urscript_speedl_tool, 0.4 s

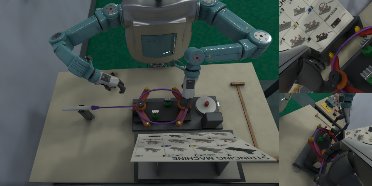R -186 725 413, 0 100 0, 98 0 -17, 43, tips 15 18 124, 24 76 125, 7 76 125. L 153 758 361, 0 100 0, 8 0 100, 44, tips 15 -17 124, 24 -76 126, 6 -76 125. Base. Camera 972, -8 88 47, 100 9 0

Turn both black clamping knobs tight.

speedl(in_tool([-0.019, 0.075, 0.021, 0.00, -0.02, -0.71]), a=5) # right
rq_move(140) # right
set_thumb([0.000, 0.000, 0.000]) # right
set_index([0.000, 0.000, 0.000]) # right
set_middle([0.000, 0.000, 0.000]) # right
speedl(in_tool([0.000, 0.000, 0.000, 0.00, 0.00, 0.00]), a=5) # left
rq_move(138) # left
set_thumb([0.000, 0.000, 0.000]) # left
set_index([0.000, 0.000, 0.000]) # left
set_middle([0.000, 0.000, 0.000]) # left
set_base([0.000, 0.000, 0.000])
